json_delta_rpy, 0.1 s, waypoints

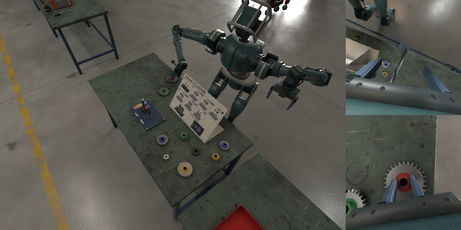R 310 -425 29, 6 -50 -86, -99 -11 0, 34. L 336 417 379, -1 -1 -100, 0 100 -1, 110. Base. Camera 1256 484 1213, -44 -42 -80, -68 73 -1

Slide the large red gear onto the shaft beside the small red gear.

{"right": {"position": {"x": 18.6, "y": 6.9, "z": 50.5}, "rotation": {"roll": 0.2, "pitch": 0.2, "yaw": 6.5}, "grip": 0.01}, "left": {"position": {"x": 0.3, "y": -0.2, "z": 0.0}, "rotation": {"roll": 0.3, "pitch": -0.3, "yaw": 0.0}}, "base": {"forward": 0.4, "left": 0.3, "turn_left": 0.0}}
